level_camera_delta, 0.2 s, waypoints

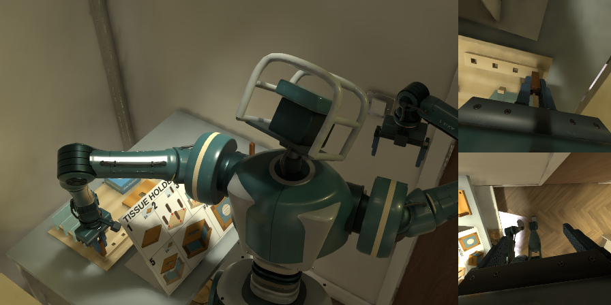R 441 984 1001, 0 100 0, 92 0 -39, 110. L -440 1289 935, 0 100 0, -56 0 -83, 16. Base. Camera 2117, -2 69 72, 100 3 0

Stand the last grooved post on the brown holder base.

L500500500500500500485 B500500500
